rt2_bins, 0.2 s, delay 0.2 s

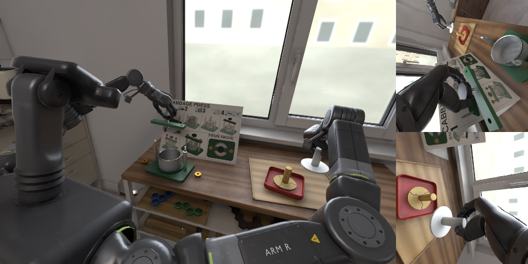R 679 -549 204, 33 -44 -83, 80 59 0, 19, tips 15 29 124, 24 63 126, 6 62 125, -10 42 57, -22 41 51. L 703 109 230, 50 0 -87, 1 100 0, 43, tips 15 -17 124, 24 -75 125, 7 -75 125, -10 -43 56, -22 -42 51. Base. Camera -25 -341 539, 84 33 -43, 38 -93 3

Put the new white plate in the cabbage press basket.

0 122 166 131 129 127 138 244 128 128 128 128 128 128 128 128 128 128 128 128 128 128 128 128 128 128 128 128 128 180 128 128 128 128 128 128 128 128 128 128 128 128 128 128 128 128 128 128
